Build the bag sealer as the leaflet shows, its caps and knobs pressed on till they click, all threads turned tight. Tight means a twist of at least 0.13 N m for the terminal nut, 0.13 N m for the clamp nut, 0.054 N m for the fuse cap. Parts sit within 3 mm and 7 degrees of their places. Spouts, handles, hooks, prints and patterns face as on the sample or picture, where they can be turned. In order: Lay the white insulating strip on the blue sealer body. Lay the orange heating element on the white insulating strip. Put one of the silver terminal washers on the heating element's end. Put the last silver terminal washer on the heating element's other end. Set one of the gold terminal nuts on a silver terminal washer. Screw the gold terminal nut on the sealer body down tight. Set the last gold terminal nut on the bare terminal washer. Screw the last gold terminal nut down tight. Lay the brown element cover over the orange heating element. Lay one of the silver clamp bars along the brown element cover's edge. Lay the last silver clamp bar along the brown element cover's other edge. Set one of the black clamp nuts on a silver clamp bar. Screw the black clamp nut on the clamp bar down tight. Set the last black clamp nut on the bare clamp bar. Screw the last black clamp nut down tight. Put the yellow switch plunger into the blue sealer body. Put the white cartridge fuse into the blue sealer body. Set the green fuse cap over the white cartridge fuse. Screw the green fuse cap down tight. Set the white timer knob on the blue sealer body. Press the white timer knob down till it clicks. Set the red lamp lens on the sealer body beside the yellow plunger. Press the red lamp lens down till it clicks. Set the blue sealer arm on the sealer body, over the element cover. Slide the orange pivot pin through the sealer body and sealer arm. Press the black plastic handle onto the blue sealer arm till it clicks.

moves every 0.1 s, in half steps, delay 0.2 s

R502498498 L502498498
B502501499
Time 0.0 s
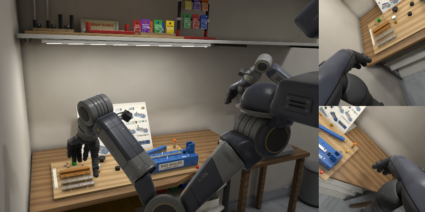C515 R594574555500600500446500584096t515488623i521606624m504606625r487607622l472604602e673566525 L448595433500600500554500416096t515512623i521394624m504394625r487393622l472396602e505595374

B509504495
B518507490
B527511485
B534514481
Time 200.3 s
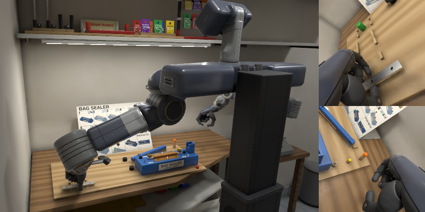C515 R570619604499600500412499547010t517530607i518565608m507544574r490540566l478539560e655574546 L416659506486599505544511411013t518473607i517434608m506457574r490460566l479461560e446574412

Lt500498500i500505500
Li500505500
Lt500502499i500502499
Lt500498497i501504497m500500498r500499498l500499498
Lm500500497r500500497l501500497
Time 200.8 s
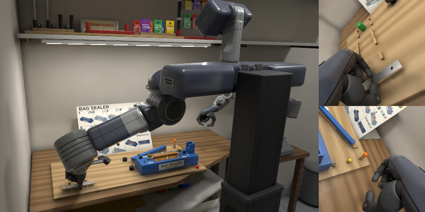C515 R570619604499600500412499547010t517530607i518565608m507544574r490540566l478539560e655574546 L416659507486599505544511411006t517469607i518440609m506457574r490460566l479461560e446574412

Lt501494498i501505498m500500497r500500497l501500497
Li501506498m500500497r500500497l501500497
L500494498t500494498i501507497m500500497r500500497
L500488498t500494497i501508496m500500497r500500497l500500498
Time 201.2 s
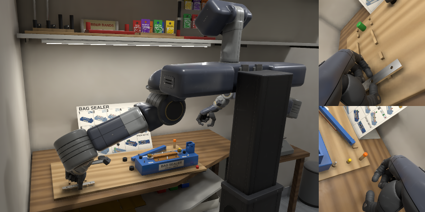C515 R570619604499600500412499547010t517530607i518565608m507544574r490540566l478539560e655574546 L416659506486599505544511411006t518469606i518440608m506457571r490460563l479461557e446574412

L500484500t500492496i501509496m500500497r500500497l500500498
L502478500
L504474500i502509496m500500497r500499498l500499498
L502482498
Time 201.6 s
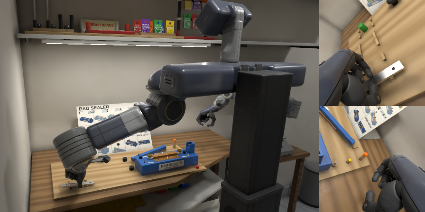C515 R570619604499600500412499547010t517530607i518565608m507544574r490540566l478539560e655574546 L415657506487599505544511411005t518469607i518440608m507457567r491460560l479461554e445572412

hold
Lm500499498r499499498l500499499
hold
hold
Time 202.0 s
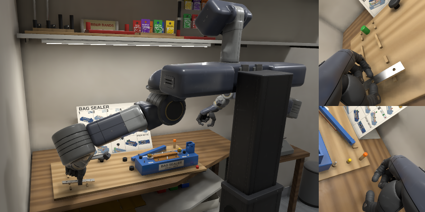C515 R570619604499600500412499547010t517530607i518565608m507544574r490540566l478539560e655574546 L416654507486599505544511411005t518469607i519440609m507457565r491459558l479460552e445570412

hold
L512480502i501509495m500499499r500498499l500499499
L526462511
L549460522
L573466533500500498500
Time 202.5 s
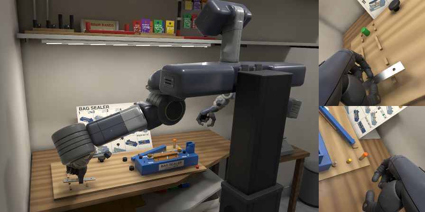C515 R570619604499600500412499547010t517530607i518565608m507544574r490540566l478539560e655574546 L417651507487599505544511411006t518468607i518440609m506455563r490458556l478458551e445569411

L585470539502500496500
L589476541e499540524
L591478541500500498500e497544536
L591480541500500496500e496548544
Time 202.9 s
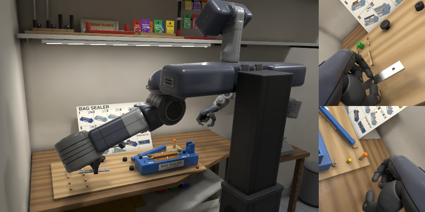C515 R570619604499600500412499547010t517530607i518565608m507544574r490540566l478539560e655574546 L433644515488599506544511411006t518469607i518440609m506455563r490457556l478458551e446575411

L591482541e496550552
L591484541502502498500e498550560
L591486541502502496500e499550568
L591488541e503550578
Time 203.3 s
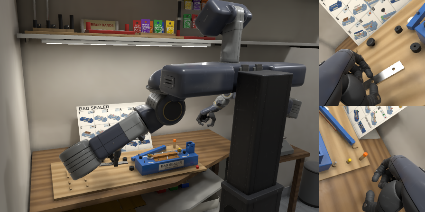C515 R570619604499600500412499547010t517530607i518565608m507544574r490540566l478539560e655574546 L454640525490599506544510411006t518469607i518440609m506455563r490457556l478458551e446585421

L591488541500500498500e509550586
L591488541500500496500e517548591
L591492539e523544591
L589492539502500498500e531540593
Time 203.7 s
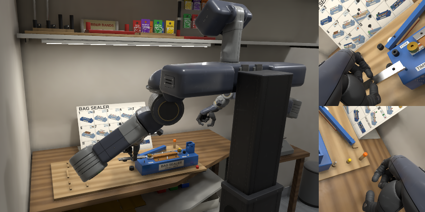C515 R570619604499600500412499547010t517530607i518565608m507544574r490540566l478539560e655573546 L474637535493599507544510411006t518469607i518440609m506455563r490457556l478458551e447596438

L591494541502500498500e534534595
L589496541502502496500
L585498539
L579502535
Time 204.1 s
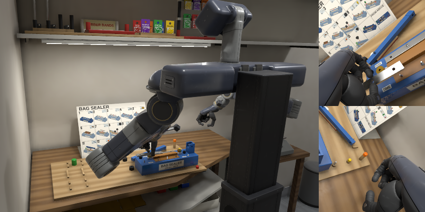C515 R570619604499600500412499547010t517530607i518565608m507544574r490540566l478539560e655574546 L494636544495600508544509411006t518469607i518440609m506455563r490457556l478458551e453605459

L567506527502500498500e536506561
L551510520
L533512515502500498500
L520514507
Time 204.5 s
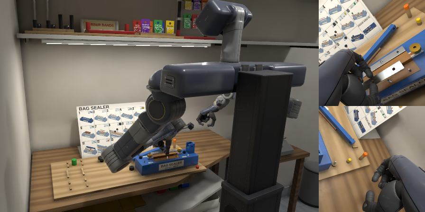C515 R570619605499600500412499547010t517530607i518565608m507544574r490540566l478539560e655573546 L510637552496600508544509411006t518469607i518440609m506455563r490457556l478458551e463609475

L508508500
hold
hold
hold
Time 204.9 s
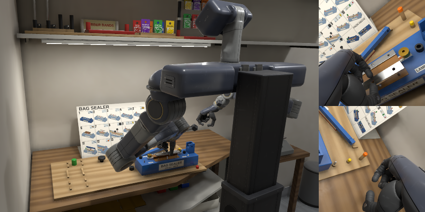C515 R570619604499600500412499547010t517530607i518565608m507544574r490540566l478539560e655573546 L514639554497600509544509411006t518469607i518440609m506455563r490457556l478458551e466610479

hold
L498498498
L496498498
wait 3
L500504496500504500500
L500510496
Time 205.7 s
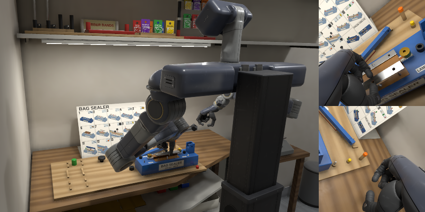C515 R570619605499600500412499547010t517530607i518565608m507544574r490540566l478539560e655574546 L514639554497600509544509411006t518469607i518440609m506455563r490457556l478458551e466610478

L500512498500504500500
L500510498500506500500
hold
hold
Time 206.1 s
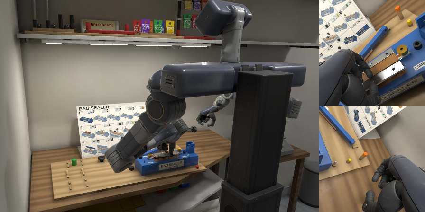C515 R570619604499600500412499547010t517530607i518565608m507544574r490540566l478539560e655574546 L514642554497600509541509409006t518469607i518440609m506455563r490457556l478458551e466610477

hold
L500500498500498498500
L500502498502498496500
L498506498
L498508498
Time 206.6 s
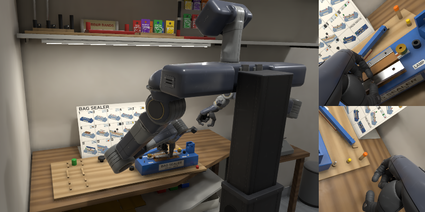C515 R570619605499600500412499547010t517530607i518565608m507544574r490540566l478539560e655574546 L514642554498600509541509409006t518469607i518440609m506455563r490457556l478458551e465610477

L498506498
L500504498
hold
L500500496
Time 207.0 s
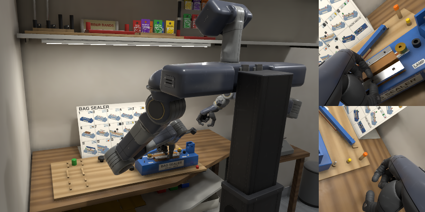C515 R570619604499600500412499547010t517530607i518565608m507544574r490540566l478539560e655574546 L514644554499600509541509409006t518469607i518440609m506455563r490457556l478458551e465611475

hold
hold
Lt500494497i502507496
Lt500498499i501502499
Lt500501500i500499500
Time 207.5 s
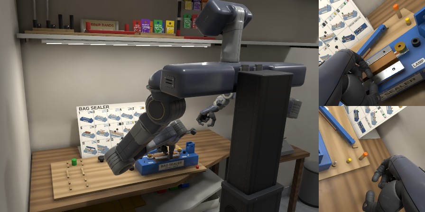C515 R570619605499600500412499547010t517530607i518565608m507544574r490540566l478539560e655574546 L514644554499600509541509409006t518469607i518440609m506455563r490457556l478458551e465611475

Lt500503500i499498500
Lt500504501i499496500
Lt500504500i499493500m500501504r500501502l500501501
Li499495499m500501506r500502506l501502505
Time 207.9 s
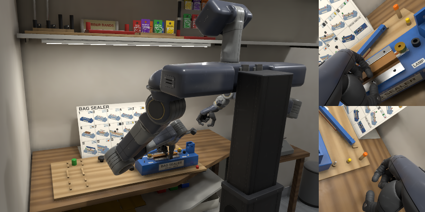C515 R570619605499600500412499547010t517530607i518565608m507544574r490540566l478539560e655574546 L514644554499600509541509409009t518470607i518439608m506455563r490457556l478458551e465611475

Lt500501499m500500506r500501504l500502504
Lm500500506r500503504l501502504
Lm500501505r500502504l501501504
Lm500501504l501501504
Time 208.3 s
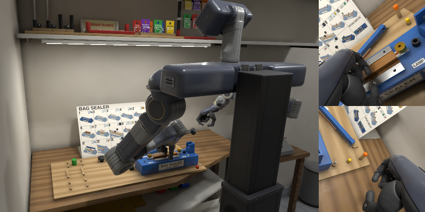C515 R570619605499600500412499547010t517530607i518565608m507544574r490540566l478539560e655574546 L514644554499600509541509409014t518473607i517433608m506455569r490459560l478460555e465611475

Ll500500503
Lm500500501r500499502
Lm500500501
hold
L498496498t499502500i500498500
L490478502
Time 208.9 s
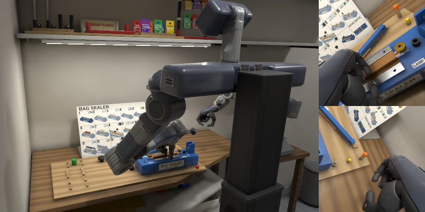C515 R570619605499600500412499547010t517530607i518565608m507544574r490540566l478539560e655574546 L514644554499600509541509409014t518473607i517433608m506457574r490460565l478461559e465611475

L476462507498500500500i500498500e483482513
L447464516e470476505
L421474527496500500500e462474491
L407486531496500500500e463474485
